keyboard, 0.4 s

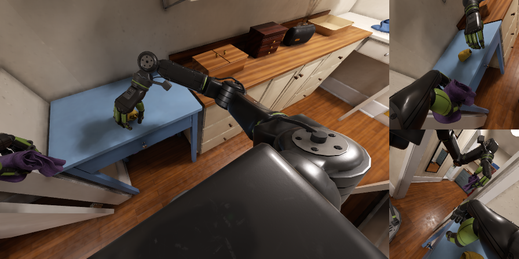R -232 406 292, -16 97 -21, -61 -26 -75, 29, tips 15 25 124, 21 69 126, 4 68 125, -12 69 121, -27 71 109. L -427 330 113, -1 100 0, -2 0 -100, 15, tips 15 -28 124, 21 -58 126, 4 -59 125, -12 -53 122, -28 -54 109. Base. Camera 641, 0 84 55, 100 0 0

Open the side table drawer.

R> r1 s1 x1 L> s1 x3 B -58 27 -2.2
